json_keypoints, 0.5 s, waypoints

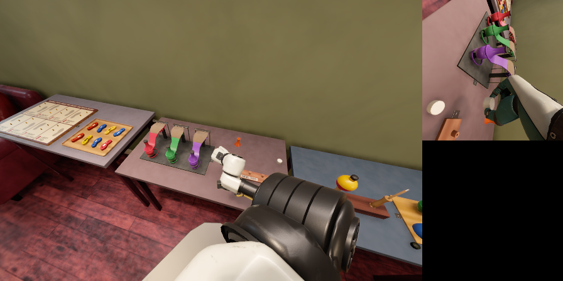R 334 -424 127, 11 -58 -81, 98 18 0, 13, tips 15 27 124, 16 66 126, 7 45 63, -10 43 56, -22 42 51. Base. Head -44 46. Camera 47 -61 758, 50 -48 -73, -69 -72 0
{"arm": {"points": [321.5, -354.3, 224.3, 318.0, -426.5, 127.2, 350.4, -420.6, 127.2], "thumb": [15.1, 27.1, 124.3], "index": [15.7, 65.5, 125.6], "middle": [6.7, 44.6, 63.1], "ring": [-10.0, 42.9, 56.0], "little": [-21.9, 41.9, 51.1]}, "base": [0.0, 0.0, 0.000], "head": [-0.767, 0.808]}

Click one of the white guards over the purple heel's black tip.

{"arm": {"points": [408.0, -286.3, 290.6, 430.7, -353.7, 193.5, 448.6, -344.7, 193.5], "thumb": [16.1, 41.9, 120.3], "index": [17.6, 50.7, 121.4], "middle": [6.8, 44.6, 63.0], "ring": [-10.1, 43.2, 55.8], "little": [-21.5, 42.0, 51.3]}, "base": [0.0, -0.1, 0.000], "head": [-0.765, 0.808]}
